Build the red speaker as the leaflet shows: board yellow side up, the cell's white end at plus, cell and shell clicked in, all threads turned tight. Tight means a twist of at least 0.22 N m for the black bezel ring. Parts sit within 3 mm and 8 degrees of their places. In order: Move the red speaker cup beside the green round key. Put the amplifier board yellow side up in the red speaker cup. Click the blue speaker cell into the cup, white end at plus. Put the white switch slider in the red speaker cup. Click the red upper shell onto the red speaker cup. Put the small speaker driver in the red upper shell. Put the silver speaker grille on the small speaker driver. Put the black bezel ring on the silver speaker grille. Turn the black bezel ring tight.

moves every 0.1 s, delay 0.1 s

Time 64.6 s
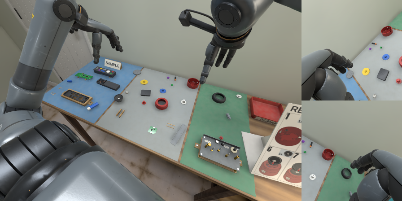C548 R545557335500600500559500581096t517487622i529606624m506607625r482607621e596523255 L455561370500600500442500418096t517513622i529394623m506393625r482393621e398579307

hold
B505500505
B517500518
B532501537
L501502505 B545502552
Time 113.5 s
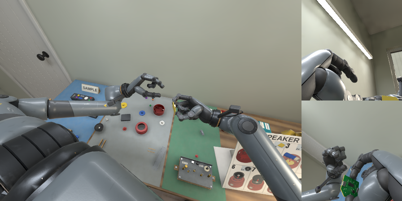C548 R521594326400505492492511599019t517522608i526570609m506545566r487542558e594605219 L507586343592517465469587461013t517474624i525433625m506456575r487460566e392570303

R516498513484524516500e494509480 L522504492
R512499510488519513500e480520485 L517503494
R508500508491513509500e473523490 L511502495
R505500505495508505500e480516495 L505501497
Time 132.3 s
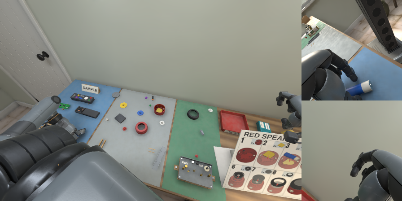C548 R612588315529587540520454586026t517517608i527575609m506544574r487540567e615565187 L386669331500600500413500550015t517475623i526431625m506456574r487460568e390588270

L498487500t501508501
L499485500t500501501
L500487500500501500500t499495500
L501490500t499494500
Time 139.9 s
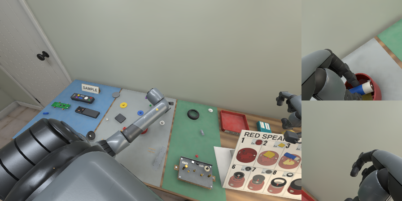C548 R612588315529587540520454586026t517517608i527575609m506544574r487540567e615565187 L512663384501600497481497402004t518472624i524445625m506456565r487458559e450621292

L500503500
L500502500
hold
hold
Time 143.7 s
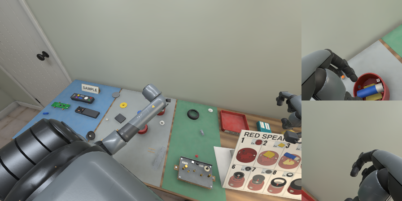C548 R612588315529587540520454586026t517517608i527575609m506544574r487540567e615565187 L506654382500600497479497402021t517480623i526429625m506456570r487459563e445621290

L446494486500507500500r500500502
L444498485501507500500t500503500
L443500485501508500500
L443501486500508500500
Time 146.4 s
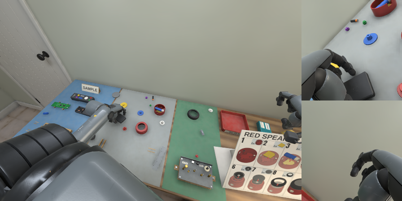C548 R612588315529587540520454586026t517517608i527575609m506544574r487540567e615565187 L445669368500600500450500413038t517491623i527416625m506457575r487460566e408609263

Li500505500
Lt500498500i500505500
Lt500498500i500505500
Lt500497500i500505500
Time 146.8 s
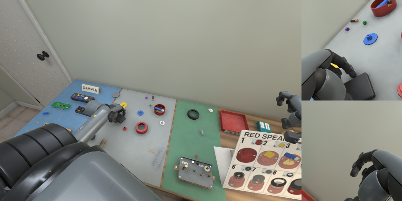C548 R612588315529587540520454586026t517517608i527575609m506544574r487540567e615565187 L445669368500600500450500413030t517487623i526423625m506457575r487460566e408609263

Lt500496500i500505500
Lt500499500i500502500
Lt500495500i499505499m500500499r500500499
Lt501494500i500506499m500500497r500500497
Lt501492499i500508498
Lm500500497r500500497
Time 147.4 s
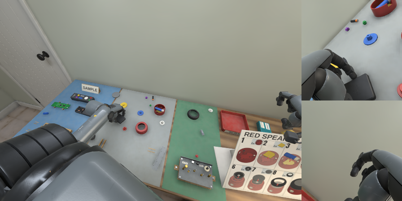C548 R612588315529587540520454586026t517517608i527575609m506544574r487540567e615565187 L445669368500600500450500413028t517486624i526426625m506456574r487460565e408609263

Lm500500497r500500497
Lm500500497
Lm500500497r500500497
L501498500500498500500
L502496500500494500500m500500497r500499498
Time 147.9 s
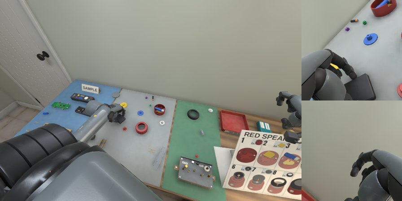C548 R612588315529587540520454586026t517517608i527575609m506544574r487540567e615565187 L445669368500600500450500413027t517485623i526427625m506456569r487460561e408609263

L505496501500487500500
L509498501500479500500
L511500501500474500500t500495500i499505500m500499499r500499499
L512500502500472500500m500499499e542520492
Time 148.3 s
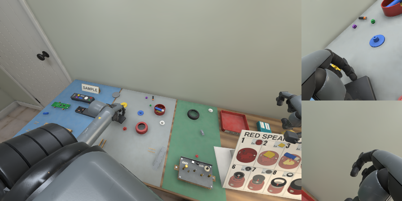C548 R612588315529587540520454586026t517517608i527575609m506544574r487540567e615565187 L447668368500600500468500405022t517482623i526430624m506456566r487459559e416614260

L512500502500471500500e530513498
L511501502500472500500t501494499i499506499e515507504
L508502502500478500500t501493499e505503507
L505503501500485500500t502493499e500501507
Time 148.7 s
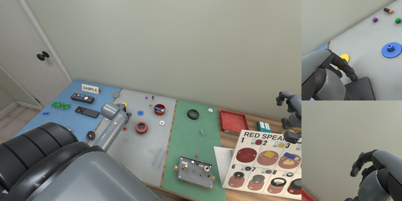C548 R612588315529587540520454586026t517517608i527575609m506544574r487540567e615565187 L452668369500600500509500400021t516481623i526431625m506455565r487458558e428620259

L503504500500492500500e500500504
L502504500
hold
hold
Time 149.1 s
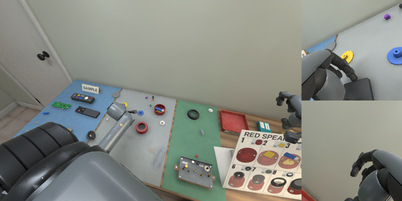C548 R612588315529587540520453586026t517517608i527575609m506544574r487540567e615565187 L453668369500600500523500403020t513481623i525431625m506455565r487458558e428620261

L501503500500500500500t502497500i500503500
L500501499t501500500i500501500
Lt500501500i500499500
Lt500502500i500498500
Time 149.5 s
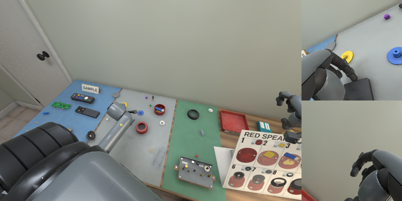C548 R612588315529587540520454586026t517517608i527575609m506544574r487540567e615565187 L453668369500600500523500403021t513481623i526431625m506455565r487458558e428620261

Lt500503500i500497500
Lt500504500i500497500
L499500500t502510500i501491500m500501504r500501503
Lt504510501i501491500m500500506r500501505
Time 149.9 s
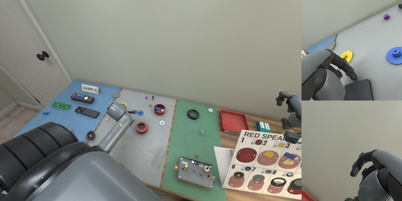C548 R612588315529587540520453586026t517517608i527575609m506544574r487540567e615565187 L453668368500600500523500403025t513483623i526428625m506455565r487458558e428620260

Lt505510501m500501507r500502506
L500498500m500500506r500501505
L500493499t503503500
L498487499500502500500t501503500i500496500r500500502
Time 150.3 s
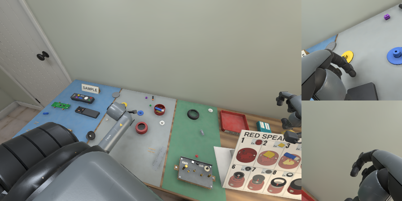C548 R612588315529587540520454586026t517517608i527575609m506544574r487540567e615565187 L453667368500600500523500403039t518494624i527419625m506456573r487460565e428620260

L495481497500509499500t500503500i501493500m500500501
L491478493499518497500t499501500r500500501
L486477489498527495500t499500500
L483477486498534494500t499499500
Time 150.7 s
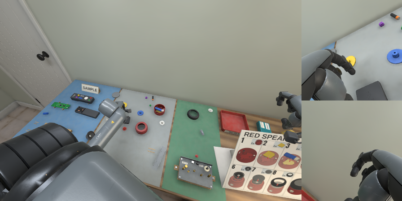C548 R612588315529587540520454586026t517517608i527575609m506544574r487540567e615565187 L450659366502600499504499400045t518496624i527413625m506456575r487460566e421617259

L482480485498538494500i500499500
L482484485497539494500
L482490486496538494500
L482495487495538495500e471463521
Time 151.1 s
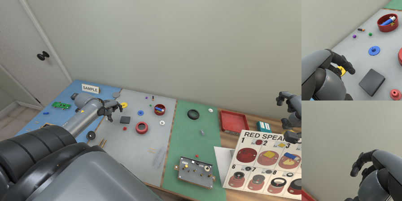C548 R612588315529587540520453586026t517517608i527575609m506544574r487540567e615565187 L443651360507599492451496413045t517496624i527412625m506456575r487460567e398600260

L482497487494538495500e483475525
L483498487494539495500e491484528
L483499487494539496500e496490531
L482500487493539498500
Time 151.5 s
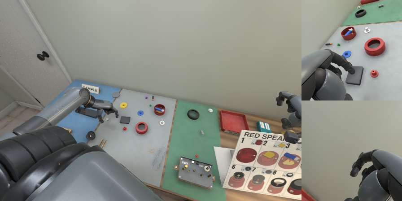C548 R612588315529587540520453586026t517517608i527575609m506544574r487540567e615565187 L436650354506598480411495454045t517496624i527412625m506456575r487460567e390588269

L483500487493539500500
L483500487493539500500
L483500486493538501500
L483500485493538502500
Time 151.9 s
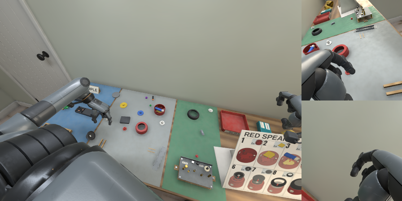C548 R612588315529587540520454586026t517517608i527575609m506544574r487540567e615565187 L428650348492595471401494510045t517496624i527412625m506456575r487460567e390584283

L483500485493539503500
L484500485494539504500e501477527
L484502485495539505500e499465529
L484504484495538506500e500471522
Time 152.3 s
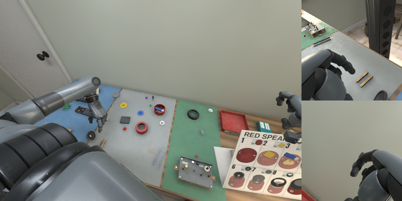C548 R612588315529587540520453586026t517517608i527575609m506544574r487540567e615565187 L421650341471592474422494563045t517496624i527412625m506456575r487460567e391578294

L486509485496536506500e503480518
L488513487497533505500e504485515
L491513490498525504500
L495510494499517502500
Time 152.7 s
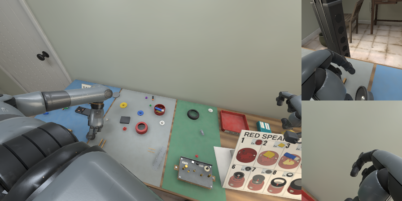C548 R612588315529587540520454586026t517517608i527575609m506544574r487540567e615565187 L415654336453588489465493593045t517496624i527412625m506456575r487460567e392568302

L498506497500508501500
hold
L500500500500500500500
hold
L500501500
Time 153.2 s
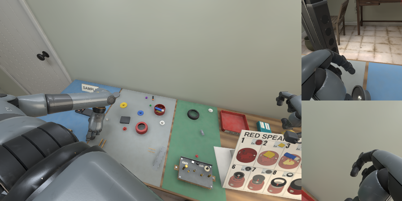C548 R612588315529587540520454586026t517517608i527575609m506544574r487540567e615565187 L414656335451587494475493597045t517496624i527412625m506456575r487460567e392568303

L499508501500501500500
L499514502500503500500
L499517502
L500517501
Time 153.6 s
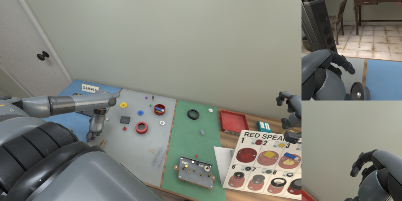C548 R612588315529587540520454586026t517517608i527575609m506544574r487540567e615565187 L414661336451587495478493597045t517496624i527412625m506456575r487460567e393571303

L500513501501501500500
L500510500
L500505500
L500502500500500500500
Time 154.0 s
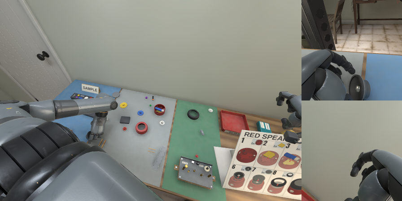C548 R612588315529587540520454586026t517517608i527575609m506544574r487540567e615565187 L413666336451587496479493597045t517496624i527412625m506456575r487460567e395575303

L500501500
Lt500497500i500505500
hold
Lt500497500i500505500
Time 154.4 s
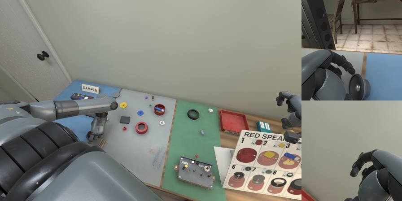C548 R612588315529587540520454586026t517517608i527575609m506544574r487540567e615565187 L413666336451587495479493597042t517494624i527414625m506456575r487460567e395576303

Lt500497500i500505500
Li500505500
Lt500497500i500505500
Li500505500
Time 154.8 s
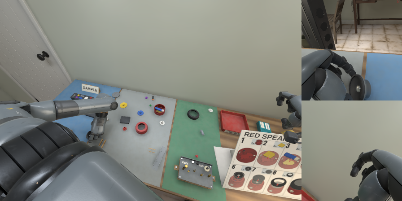C548 R612588315529587540520454586026t517517608i527575609m506544574r487540567e615565187 L413666336451587495478493597036t517491624i527420625m506456575r487460567e395576304

Lt500497500i500505500
Lt500497500i500505500
Lt500499500i500502500
Lt500494500i500506499m500500499r500500499
Lt500489499i499511498m500500497r500500497
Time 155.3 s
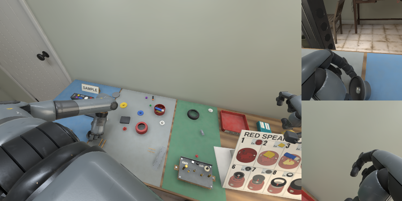C548 R612588315529587540520454586026t517517608i527575609m506544574r487540567e615565187 L413666336451587495478493597033t517490624i526424625m506456575r487460567e395576304

Lt501487499i499512498
Lt501485499i499514498m500500497r500500497
Li499514497m500500497r500500497
Lt502486499m500500497r500500497
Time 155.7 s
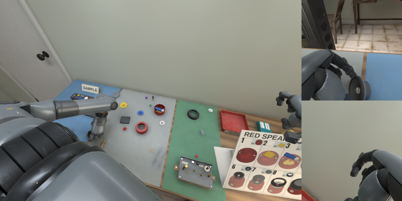C548 R612588315529587540520454586026t517517608i527575609m506544574r487540567e615565187 L413666336451587495478493597031t516488624i526425625m506456571r487460563e395576304

Lm500500497r500500497
L500498500500499498500
L501493501501497495500m500500497r500499497
L501491503503494488500
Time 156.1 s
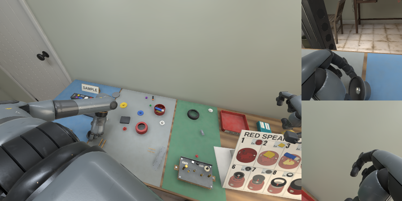C548 R612588315529587540520454586026t517517608i527575609m506544574r487540567e615565187 L413666336453588495477493597031t516488624i526426625m506456568r487460560e395575303

L501492505505490481500
L501494507506487475500t504486498m500500497r500499498
L501496508507486471500
L501498507510485469500
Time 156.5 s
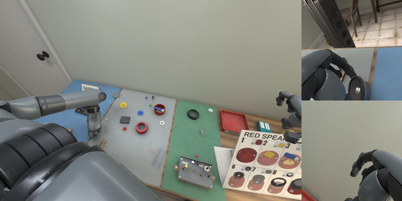C548 R612588315529587540520453586026t517517608i527575609m506544574r487540567e615565187 L415663339482598497461496592031t516489624i526426625m506456565r487458557e390569298

L501500507512484469500
L501501506513485472500
L501502505513486474500
L501503504511488479500
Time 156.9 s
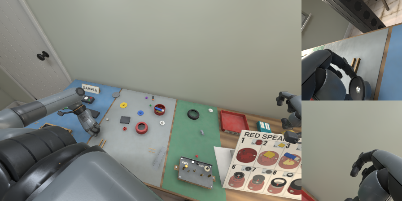C548 R612588315529587540520454586026t517517608i527575609m506544574r487540567e615565187 L417663342524596515441502580031t517489623i526426625m506456564r487458557e385572284

L501505503508491485500
L502506501505495491500
L502505500t501486499m500499500r500499500
L501504500
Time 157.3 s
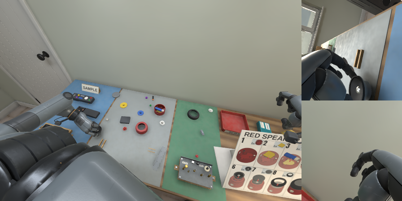C548 R612588315529587540520454586026t517517608i527575609m506544574r487540567e615565187 L418665343540587529433507574031t517489623i526426625m506456564r487458557e386580275

L500503500
L500502500
hold
hold
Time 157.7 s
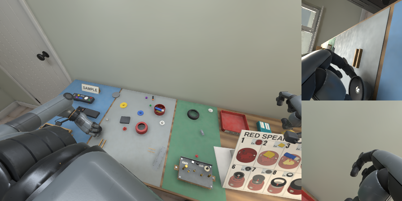C548 R612588315529587540520453586026t517517608i527575609m506544574r487540567e615565187 L418666344540587528433507574031t516489623i526426625m506455564r486457557e387581275

Lt502489499i499510498
Lt501496500i500503500
Lt500501500i500499500
Li500499500
Lt500502500i500499500
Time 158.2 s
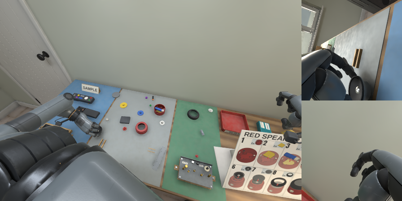C548 R612588315529587540520454586026t517517608i527575609m506544574r487540567e615565187 L418666344540587528433507574033t516489623i526425625m506455564r486457557e387581275

Lt500502500i500498500
Lt501506500i501493500m500500502r500501502
Lt501505500i501491500m500501506r500501505
Lt501502500i501493500m500500506r500503507
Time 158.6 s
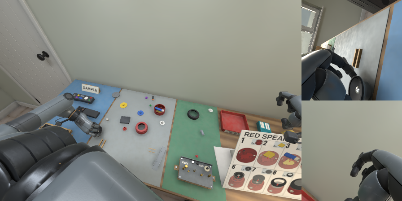C548 R612588315529587540520454586026t517517608i527575609m506544574r487540567e615565187 L418666344540587528433507574037t516492623i526422625m506455564r486457557e387581275

Lt500498500m500500506r500502507
Lm500500506r500501505
Lr500500503
hold
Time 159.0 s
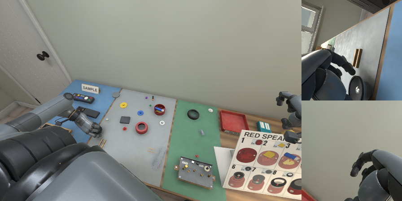C548 R612588315529587540520454586026t517517608i527575609m506544574r487540567e615565187 L418666344540587528433507574041t517493623i527415625m506456571r487460565e387581275

Lr500500501
Lm500500501
hold
L500498500
L500493500
L500488499
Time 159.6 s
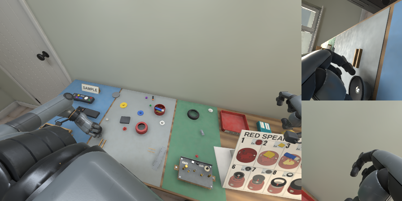C548 R612588315529587540520454586026t517517608i527575609m506544574r487540567e615565187 L418666344540587528433507574041t517493623i527415625m506456575r487460566e387581275

L500484499
L500482500
L500485500
L500490500
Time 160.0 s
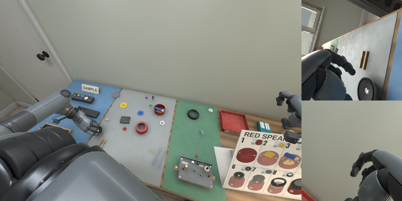C548 R612588315529587540520454586026t517517608i527575609m506544574r487540567e615565187 L418659344540587528433507574041t517493623i527415625m506456575r487460566e385578273

L500495501
hold
hold
hold
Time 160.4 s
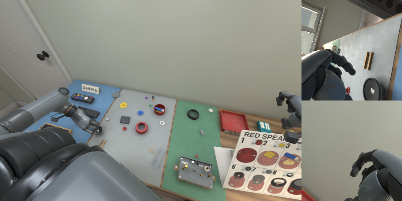C548 R612588315529587540520454586026t517517608i527575609m506544574r487540567e615565187 L418656344540587528433507574041t516493623i527415625m506456575r487460566e385576272

Lt500502501i500497501
Lt500508501i501490501
Lt500515500i501484500
Lt501517498i502484498
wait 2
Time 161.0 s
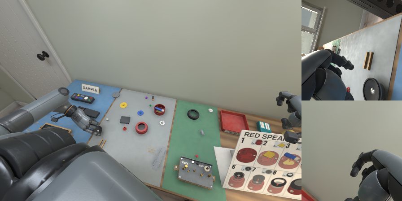C548 R612588315529587540520454586026t517517608i527575609m506544574r487540567e615565187 L418656344540587528433507574065t517509623i529397625m506456575r487460566e385577272

Lt500503499
hold
L500497500
L500484499e496489497
L500470499e494483494
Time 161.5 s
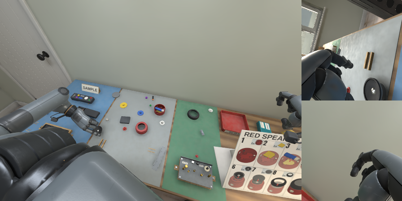C548 R612588315529587540520454586026t517517608i527575609m506544574r487540567e615565187 L418655344540587528433507574071t517513622i529395624m506456575r487460566e385576272

L500466500e496489492
L500469500e499500490
L500478500e500502492
L500486500
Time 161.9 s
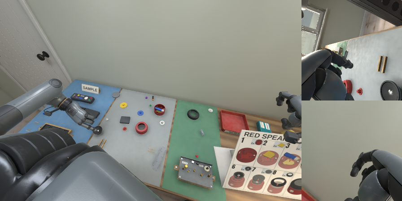C548 R612588315529587540520454586026t517517608i527575609m506544574r487540567e615565187 L418642344540587529433507574071t517513622i529395624m506456575r487460566e383572269

L500493500
hold
hold
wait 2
L500501500499499501500
